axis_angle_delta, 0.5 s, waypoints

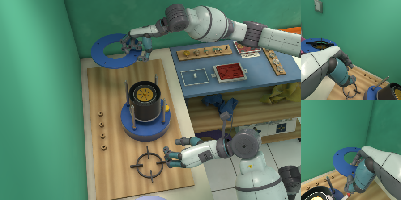R 868 -443 1086, 35 37 -86, 79 -61 6, 26, tips 25 27 133, 25 90 136, 9 55 79. L 745 -12 1079, 49 -60 -64, -77 -64 1, 29, tips 22 -33 153, 30 -83 155, 6 -83 155. Base. Camera 852 490 2049, -3 -59 -81, -100 7 -1

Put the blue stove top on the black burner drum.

right position: -8.5 15.0 -0.6; rotation: -0.53 -0.65 0.54 2.2; gripper: 1.1; thumb: 0.1 1.3 -0.4; index: 0.2 -1.5 -0.6; middle: 0.0 0.0 0.0
left position: 0.0 0.0 0.0; gripper: 2.9; thumb: 0.0 0.0 0.0; index: 0.0 0.0 0.0; middle: 0.0 -0.1 0.0
base: 0.0 0.0 0.0
